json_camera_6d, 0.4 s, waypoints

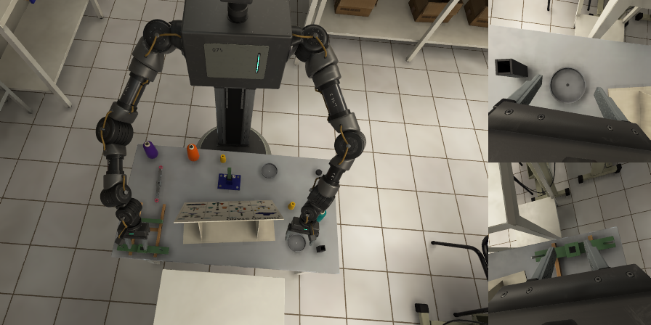R -441 345 1225, -7 80 60, -100 -7 -1, 54. L 246 347 1322, -14 77 62, -98 -21 3, 100. Base. Camera 1388, 5 -40 -92
{"right": {"position": [-0.441, 0.345, 1.225], "rotation": [-0.033, 0.598, -0.801, -0.997, -0.074, -0.014], "gripper": 0.054}, "left": {"position": [0.246, 0.347, 1.322], "rotation": [-0.155, 0.604, -0.782, -0.978, -0.207, 0.035], "gripper": 0.100}, "base": [0.000, 0.000, 0.000]}

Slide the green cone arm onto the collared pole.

{"right": {"position": [-0.444, 0.371, 1.287], "rotation": [-0.035, 0.592, -0.805, -0.996, -0.085, -0.018], "gripper": 0.054}, "left": {"position": [0.246, 0.347, 1.323], "rotation": [-0.148, 0.605, -0.782, -0.980, -0.199, 0.031], "gripper": 0.100}, "base": [0.000, 0.000, 0.000]}
